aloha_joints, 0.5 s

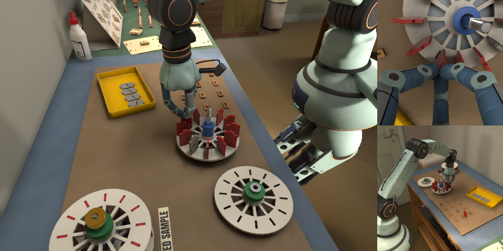R joints -31 38 77 -2 63 -27, 473 306 96, -9 0 -100, 51 86 -5, 0, tips 0 -10 146, 6 4 146, -5 4 146. Torso joints 282. Base. Camera 444 801 487, 3 -75 -66, -100 -4 0
[-0.548, 0.665, 1.349, -0.027, 1.095, -0.471, 0.00, 0.000, -0.010, 0.146, 0.006, 0.004, 0.146, -0.005, 0.004, 0.146, 0.282, 0.000, 0.000, 0.000]

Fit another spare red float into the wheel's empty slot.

[-0.549, 0.657, 1.344, -0.026, 1.108, -0.471, 0.01, 0.000, 0.003, 0.139, -0.009, -0.005, 0.135, 0.010, -0.006, 0.135, 0.282, 0.000, 0.000, 0.000]
